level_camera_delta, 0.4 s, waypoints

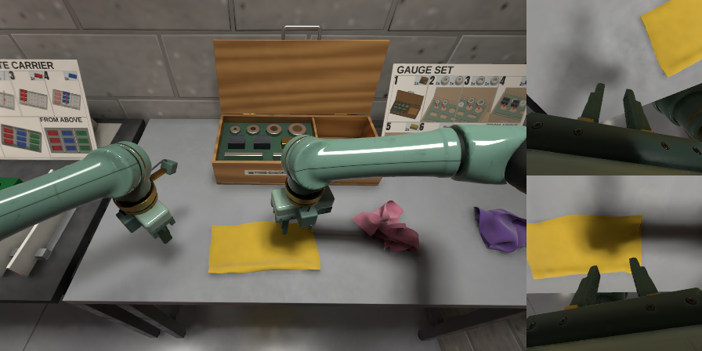R 74 498 272, 0 100 0, 98 0 20, 46. L -225 502 259, 0 100 -1, 76 0 -65, 30. Base. Head 0 50. Camera 602, 0 77 64, 100 0 0

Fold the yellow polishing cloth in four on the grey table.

R426522500500521501500 L500500500 B500500500
